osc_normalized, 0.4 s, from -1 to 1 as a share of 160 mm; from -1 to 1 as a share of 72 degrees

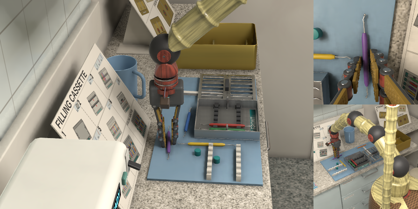R 775 -151 28, -1 0 -100, 99 -15 -1, 17. Camera 934 1060 884, -9 -85 -52, -99 13 -4

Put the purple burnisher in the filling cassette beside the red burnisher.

[0.001, -0.002, -0.003, 0.000, 0.000, 0.000, 1.00]
